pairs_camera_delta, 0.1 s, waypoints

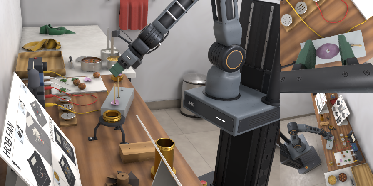R -89 -91 1294, -68 61 39, 20 -36 91, 47. Base. Camera 576, 3 -92 -38

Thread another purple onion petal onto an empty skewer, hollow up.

position x=+0 y=+18 z=+7 grip=-3 | base forward=+0 left=+0 turn_left=+0.0
